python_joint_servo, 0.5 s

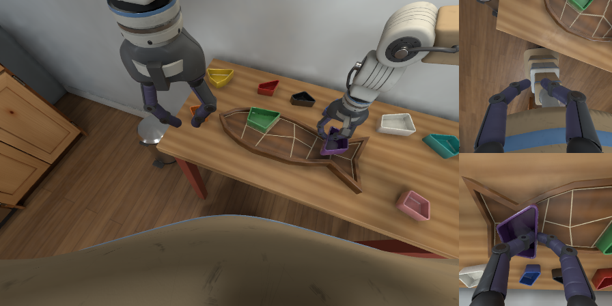R joints 98 37 -115 99 -72 3 87, 386 -308 960, -2 -4 -100, 45 89 -5, 0, tips 0 -6 145, 0 7 145. L joints 126 7 -86 111 -83 36 -72, 274 74 1194, 0 0 -100, 0 -100 0, 16, tips 0 17 146, 0 -16 147. Torso joints 603. Base. Head 0 63. Camera 81 -1 1452, 45 0 -89, 0 -100 0
right.servo_j([1.708, 0.654, -2.008, 1.724, -1.251, 0.046, 1.523])
right.gripper.move(0.000)
right.move_thumb(0.000, -0.006, 0.145)
right.move_index(0.000, 0.007, 0.145)
left.servo_j([2.204, 0.116, -1.496, 1.946, -1.456, 0.630, -1.250])
left.gripper.move(0.016)
left.move_thumb(0.000, 0.017, 0.146)
left.move_index(0.000, -0.016, 0.147)
torso.move(0.603)
base.move(0.000, 0.000, 0.000)
head.move(-0.001, 1.098)

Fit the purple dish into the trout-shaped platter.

right.servo_j([1.691, 0.608, -1.978, 1.692, -1.265, 0.051, 1.646])
right.move_thumb(0.000, 0.022, 0.127)
right.move_index(0.000, -0.030, 0.117)
